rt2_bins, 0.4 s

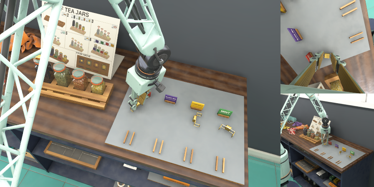R 593 -209 883, 9 14 -99, -84 54 0, 36. Base. Camera 50 -351 1656, 60 15 -78, 29 -96 4

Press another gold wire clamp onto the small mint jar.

0 131 131 126 106 141 127 203 128 128 128
